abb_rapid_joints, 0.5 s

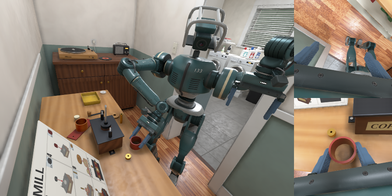R joints 95 11 -119 104 -140 80 118, 520 -35 34, 74 -13 -66, -17 -99 1, 58. L joints -11 127 34 108 131 -95 35, 357 312 316, 0 0 -100, 0 -100 0, 110. Torso joints 373. Base. Camera 912 220 529, -76 -45 -47, -56 82 13
T_ROB_R: MoveAbsJ [94.6,11.3,-118.6,104.1,-140.1,80.4,117.9], vmax, fine, tool0;
T_ROB_R: g_MoveTo 57.8;
T_ROB_L: MoveAbsJ [-11.0,127.0,34.1,108.2,130.6,-94.7,34.9], vmax, fine, tool0;
T_ROB_L: g_MoveTo 110.0;
Set_torso [373.1];
Set_base [0.0,0.0,0.0];

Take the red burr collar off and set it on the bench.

T_ROB_R: MoveAbsJ [93.5,10.9,-119.2,103.3,-141.1,80.0,118.4], vmax, fine, tool0;
T_ROB_R: g_MoveTo 48.2;
Set_base [-0.1,-0.1,0.0];
